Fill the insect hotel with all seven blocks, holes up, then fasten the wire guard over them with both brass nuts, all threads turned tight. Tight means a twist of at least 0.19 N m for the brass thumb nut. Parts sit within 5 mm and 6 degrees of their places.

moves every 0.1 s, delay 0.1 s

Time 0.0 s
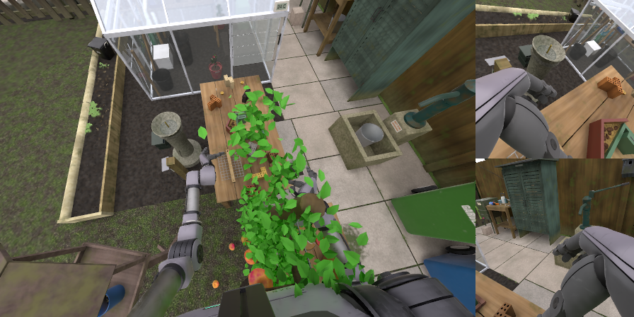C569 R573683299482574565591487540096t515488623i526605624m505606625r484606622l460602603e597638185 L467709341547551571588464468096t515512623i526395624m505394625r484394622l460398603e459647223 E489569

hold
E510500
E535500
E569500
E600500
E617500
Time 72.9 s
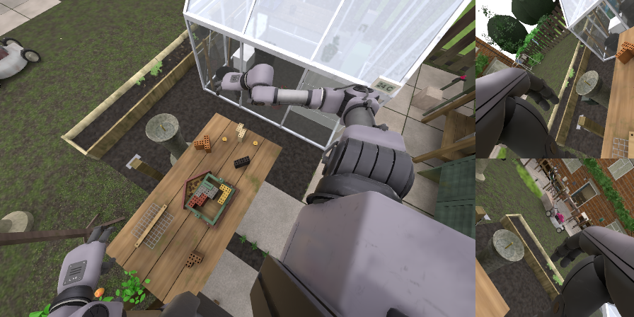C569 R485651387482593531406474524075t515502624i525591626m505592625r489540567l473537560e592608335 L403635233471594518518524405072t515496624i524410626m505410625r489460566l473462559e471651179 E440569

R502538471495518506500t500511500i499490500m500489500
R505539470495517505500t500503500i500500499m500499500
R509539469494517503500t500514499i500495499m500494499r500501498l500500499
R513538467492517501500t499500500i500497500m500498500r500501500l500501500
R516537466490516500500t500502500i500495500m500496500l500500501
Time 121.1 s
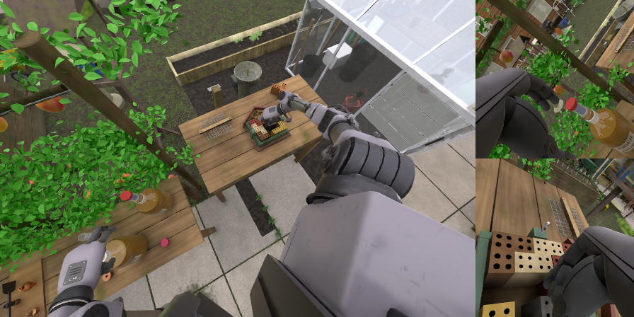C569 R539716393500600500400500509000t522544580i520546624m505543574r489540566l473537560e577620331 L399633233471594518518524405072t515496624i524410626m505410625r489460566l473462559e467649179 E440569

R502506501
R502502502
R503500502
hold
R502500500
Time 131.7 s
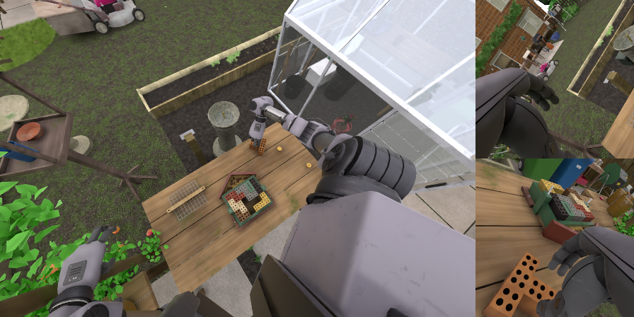C569 R530709360500600500471500404044t515517625i523576625m505576625r489540566l473537560e572629323 L405631232471594519517524404072t515496624i524410626m505410625r489460566l473462559e473647178 E440569

hold
hold
R500506500
R500513500
R500517499
R500516499
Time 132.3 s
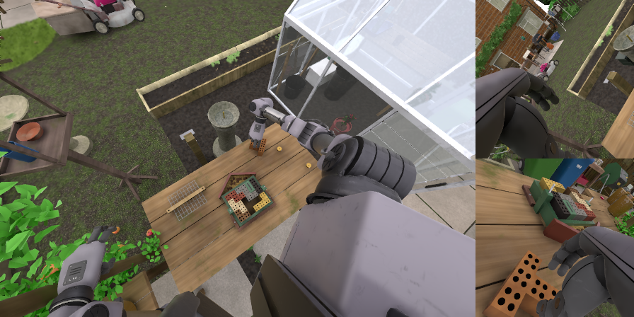C569 R530713360500600500471500404044t515517625i523576625m505576625r489540566l473537560e569631322 L405631232471594519517524404072t515496624i524410626m505410625r489460566l473462559e473647178 E440569

R500514500
R500511501500500500500
R499506501
R500502500
hold
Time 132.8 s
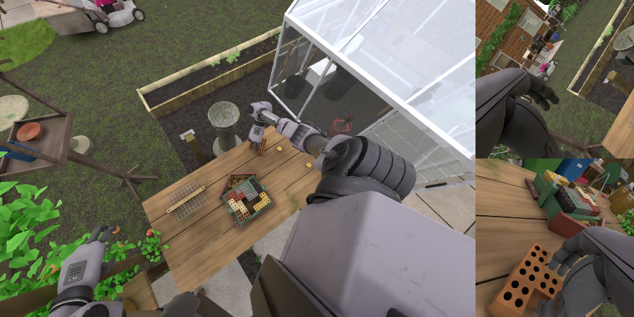C569 R530718360500600500471500404044t515517625i523576625m505576625r489540566l473537560e564632321 L405631232471594519517524404072t515496624i524410626m505410625r489460566l473462559e473647178 E440569

Rt500503499i500499500m500499500
Rt500507500i500495500m500496500
Rt500506500
Rt500504500i500495500m500496500
Rt500504500i500495500m500496500
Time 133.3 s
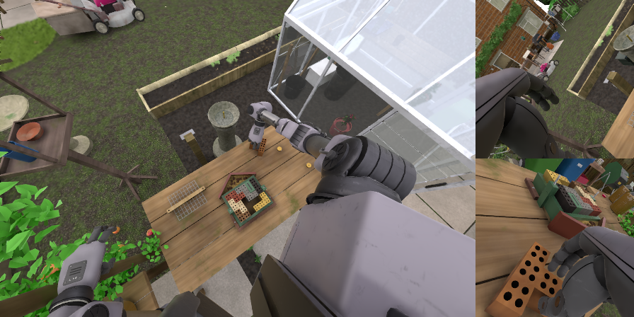C569 R530718360500600500471500404034t515523625i523572625m505573625r489540566l473537560e564632321 L405631232471594519517524404072t515496624i524410626m505410625r489460566l473462559e473647177 E440569

Rt500504500i500495500m500496500
Rt500504500i500495500m500496500
Rt500499500i500501500m500496500
Rt500502499i500499499m500500501
Rt501514497i500494499m500496499r500500498l500500498
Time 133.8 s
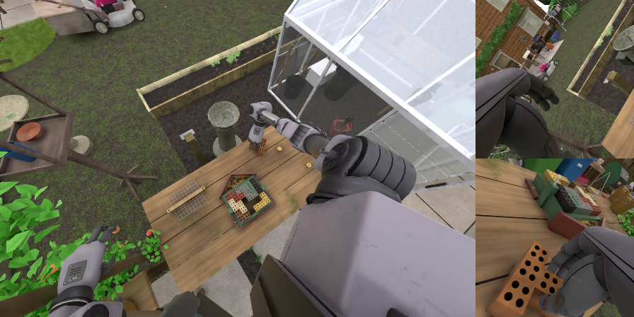C569 R530718360500600500471500404029t515524625i522568626m505568625r489540566l473537560e564632321 L405631232471594519517524404072t515496624i524410626m505410625r489460566l473462559e473647178 E440569

Rt502525493i499488497m500492496r500500497
Rt503530490i499485496m500487495r500500497l500500497
R500499500t503528490m500487495r500500497
R500493500i499484495m500486495r500500497l500500498
R500484500t504528490r500500497l500500498
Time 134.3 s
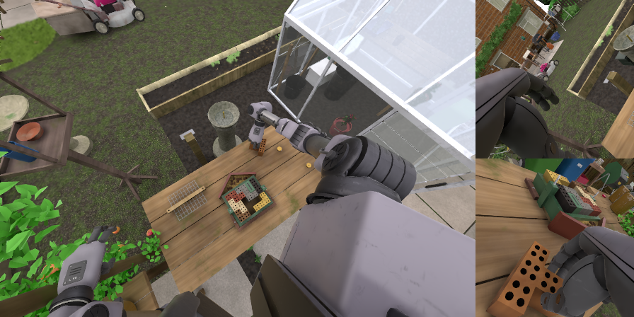C569 R530718360500600500471500404025t514528624i522568625m505568625r489540562l473537557e565632321 L405631232471594519517524404072t515496624i524410626m505410625r489460566l473462559e473647177 E440569

R501471501r500500497l500500498
R501461501
R501454501r500501497l500501498
R500453500
R500458499
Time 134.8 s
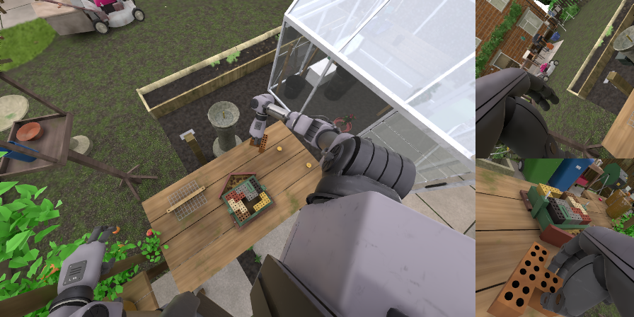C569 R530702360500600501471500404025t515527624i522567625m505568625r489540558l473538554e578625324 L405631232471594519517524404072t515496624i524410626m505410625r489460566l473462559e473647177 E440569

R500465499r500501499l500501498
R500480500
hold
Rr500501499l500501499
hold
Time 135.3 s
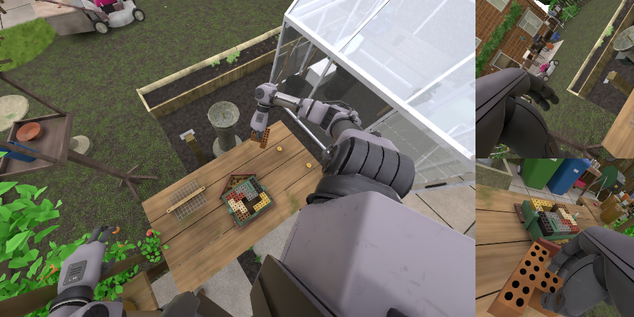C569 R530688360500600500471500404025t515527624i522567625m505568625r488542556l472539552e587615330 L405631232471594519517524404072t515496624i524410626m505410625r489460566l473462559e473647177 E440569

B500501500
B496507504
B491518510
B484531516
B478543522
